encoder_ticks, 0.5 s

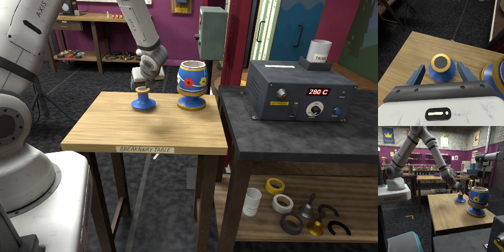R joints 46 35 115 92 35 -137, 550 -315 106, 70 11 -70, 15 -99 -1, 82. Torso joints 544. Camera -360 -228 465, 82 -26 -52, -28 -96 4
2566,2452,3362,3098,2450,494,82,544

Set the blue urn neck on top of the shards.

2554,2474,3348,3121,2445,478,82,544
